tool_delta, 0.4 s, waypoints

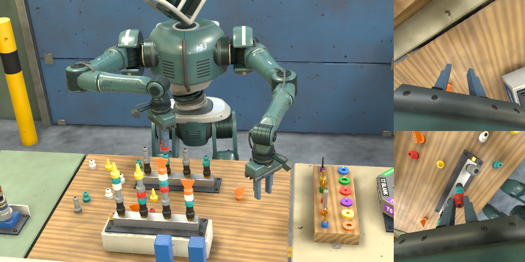R -167 1004 1634, -1 100 0, -54 -1 84, 18. L 146 1074 1422, -1 100 0, -78 -1 -63, 36. Base. Camera 1179, -3 51 86, 100 6 0

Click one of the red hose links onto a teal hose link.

R499500521500500500490 L500500500500500500500 B500500500
